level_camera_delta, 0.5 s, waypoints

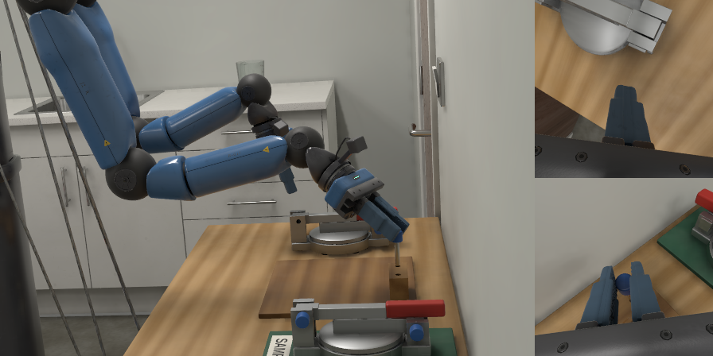R 184 446 1446, 64 58 -51, -62 1 -78, 18. L 16 469 1879, 28 95 -12, -95 26 -17, 0. Base. Camera 584, -2 23 97, 100 7 0

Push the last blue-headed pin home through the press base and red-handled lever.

R490495516535507506482 L501511503482469500500 B500500500
